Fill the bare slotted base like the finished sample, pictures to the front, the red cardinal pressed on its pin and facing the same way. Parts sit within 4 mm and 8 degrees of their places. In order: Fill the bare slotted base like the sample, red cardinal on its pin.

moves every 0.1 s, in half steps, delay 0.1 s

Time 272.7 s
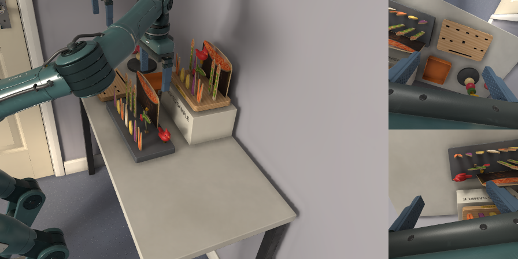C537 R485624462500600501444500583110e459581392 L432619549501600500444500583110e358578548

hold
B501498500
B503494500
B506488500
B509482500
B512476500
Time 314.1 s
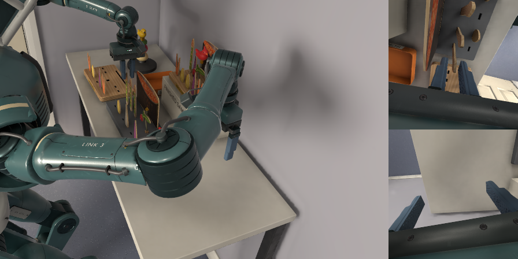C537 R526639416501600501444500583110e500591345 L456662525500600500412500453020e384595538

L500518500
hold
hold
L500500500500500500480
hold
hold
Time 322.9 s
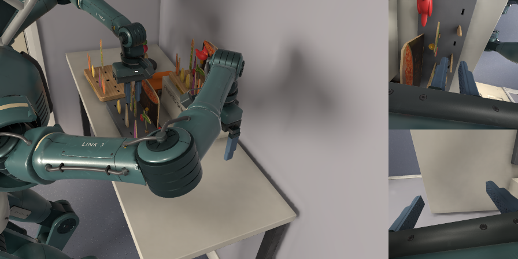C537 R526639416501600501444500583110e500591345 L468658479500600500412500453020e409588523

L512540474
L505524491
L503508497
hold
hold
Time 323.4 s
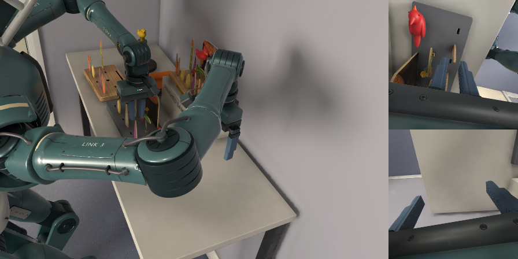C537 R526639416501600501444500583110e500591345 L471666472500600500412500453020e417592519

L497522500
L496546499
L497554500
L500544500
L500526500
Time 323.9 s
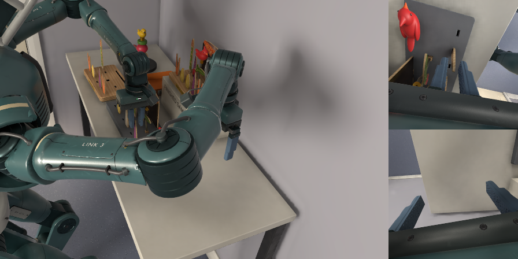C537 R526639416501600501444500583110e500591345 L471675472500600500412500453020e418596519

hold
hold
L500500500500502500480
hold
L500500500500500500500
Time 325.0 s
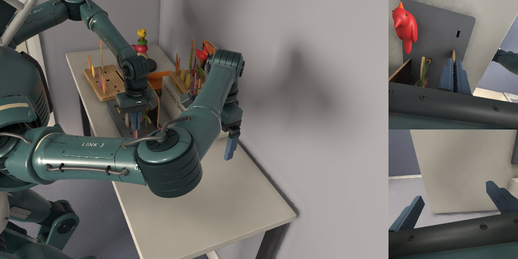C537 R526639416501600501444500583110e500591345 L471675472500600500412500453003e418597519

L493432536
L485436563
L478446587
L474458600500498500500
L472466603
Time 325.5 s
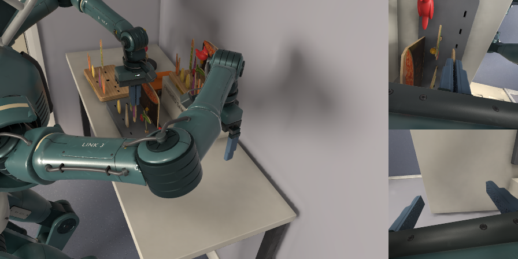C537 R526639416501600501444500583110e500591345 L468658484500600500411500453003e407589526

L464474602e429496533
L459478602
L451486598502498501500
L446494596
L440502593
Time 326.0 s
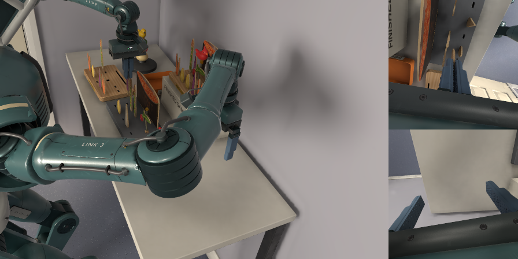C537 R526639416501600501444500583110e500591345 L458652512501600500412500452003e387590535

L435506592
L437510591e426518512
L440512593500498500500e435518507
L446512596e445522505
L450514600e455520503
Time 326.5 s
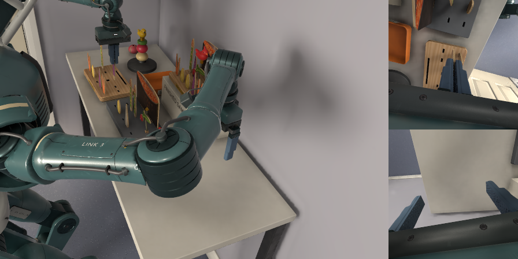C537 R526639416501600501444500583110e500591345 L441653537501600500413500452003e366595540

L455514604502498501500
L459514602
L463520603
L466526603
L472536590
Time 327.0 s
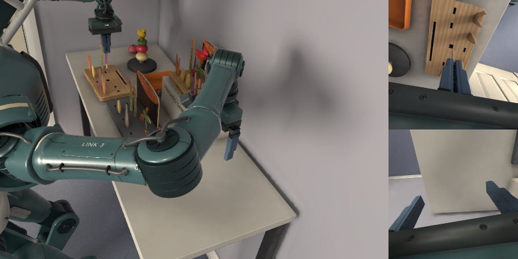C537 R526639416501600501444500583110e500591345 L429657564500600499413500450003e358601541

L477546572
L487550542
L497546516
L500528503
hold
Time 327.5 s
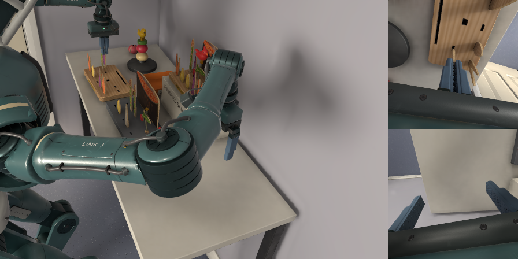C537 R526639416501600501444500583110e500591345 L424669580500600500413500450003e361605542

hold
hold
hold
L500502497e503492500
L500504494
L501506496
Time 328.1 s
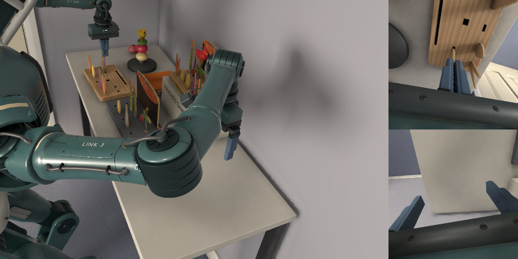C537 R526639416501600501444500583110e500591345 L424670580500600500413500450003e361605542

L498510499
L500512500
L500510500
L500510500
L500512500
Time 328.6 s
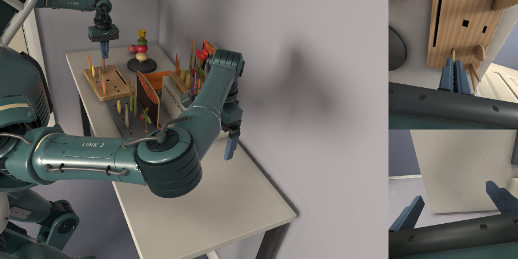C537 R526639416501600501444500583110e500591345 L424672579500600500413500450003e361605542

L500512500
L501510498
L501510498
L501510498
L500510500
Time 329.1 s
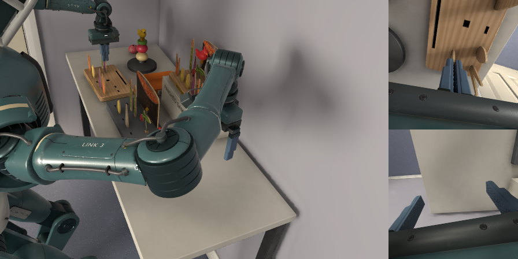C537 R526639416501600501444500583110e500591345 L424675579500600500413500450003e361606542

L500510500
hold
hold
hold
L500500500
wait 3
L500500500500500500517
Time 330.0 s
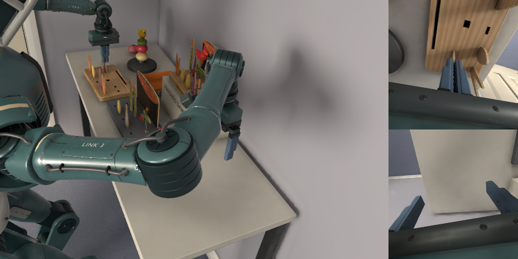C537 R526639416501600501444500583110e500591345 L424677580500600500413500450003e362607542

hold
hold
hold
hold
hold
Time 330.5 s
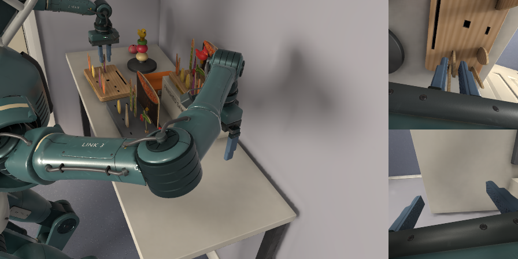C537 R526639416501600501444500583110e500591345 L424677580500600500413500450020e362607542

L500476500
L501450498500498500506
L504434493
L509434484
L524440460500502500500
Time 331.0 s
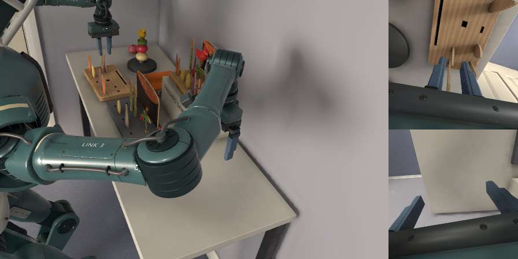C537 R526639416501600501444500583110e500591345 L425666578500600500414500450026e360604541

L539452433
L549464416
L552476410e521478497
L553482406497502500500e530476497
L552484407e535478496
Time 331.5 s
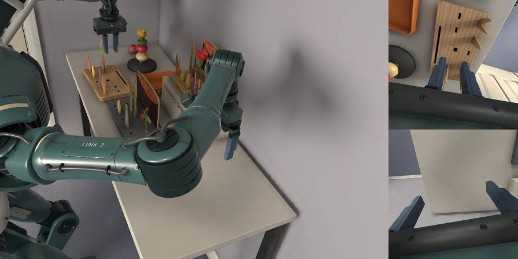C537 R526639416501600501444500583110e500591345 L436655559500600500413500451026e363599541

L555488407500502500500
L555490407
L554492404
L556492405
L556494405498502499500e563478483
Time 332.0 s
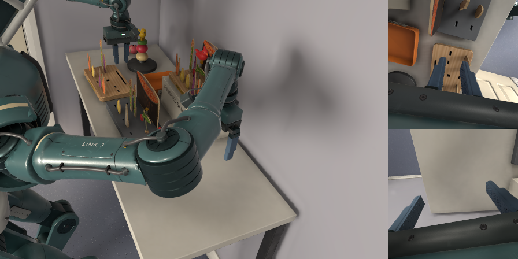C537 R526639416501600501444500583110e500591345 L451652533500600500413500452026e375594539

L555496407
L553498406
L554502404500502500500
L556506405
L555512407e577492461
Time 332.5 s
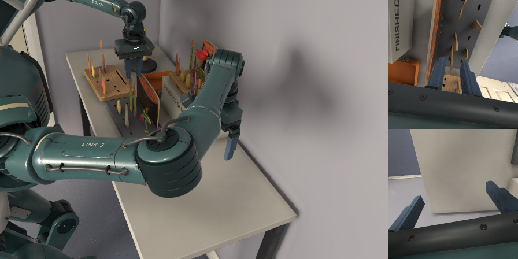C537 R526639416501600501444500583110e500591345 L465652508500600500412500453026e393590533

L551522411498502499500e572498460
L544532425e564508463
L529540448
L515540473
L505526491
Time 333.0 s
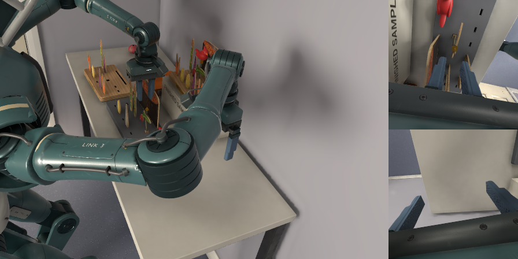C537 R526639416501600501444500583110e500591345 L476660489500600500411500454026e411591524

L501508498
hold
hold
L500518500
L499538502
L499552502
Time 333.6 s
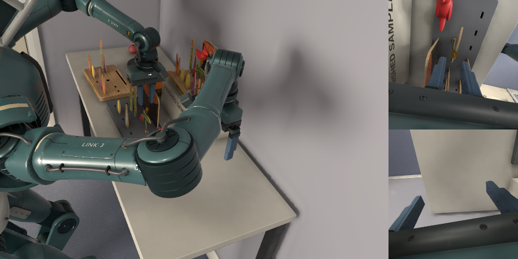C537 R526639416501600501444500583110e500591345 L477663488500600500411500454026e412593523

L500552500
L501546498
L500536500
L500522500
hold
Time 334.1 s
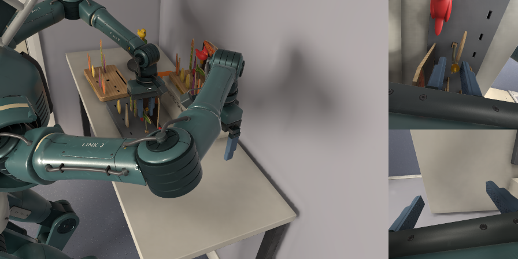C537 R526639416501600501444500583110e500591345 L477675488500600500411500454026e414599524

hold
L500500500500500500474
hold
hold
hold
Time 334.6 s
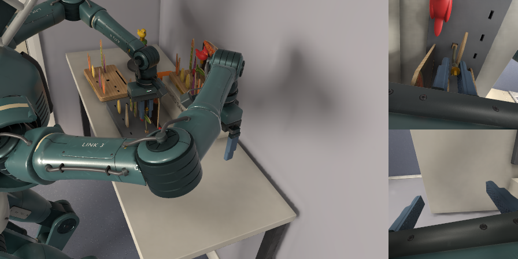C537 R526639416501600501444500583110e500591345 L477676488500600500411500454011e414600524

hold
hold
L502474504
L502446504
L502416504e488454495
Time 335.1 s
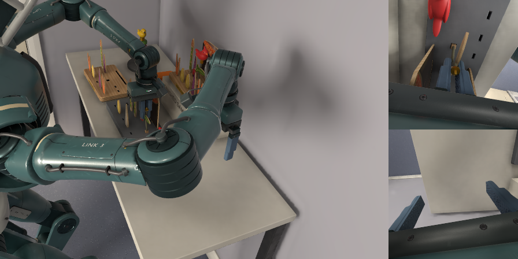C537 R526639416501600501444500583110e500591345 L476675488499600499411499454009e414599524

L499400504e483448496
L493390508e477446496
L490390515
L480394525
L470408538
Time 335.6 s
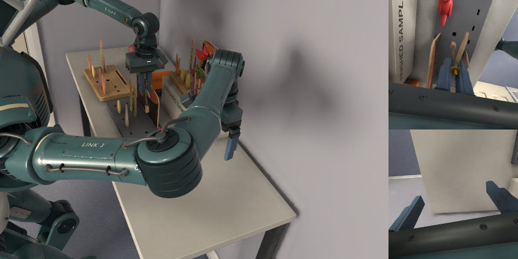C537 R526639416501600501444500583110e500591345 L475649490501600500411500454009e408586523

L457434553500498503500
L447462567500496503500
L439488579
L435504587500498500500e419514538
L435518590500496500500e420520534
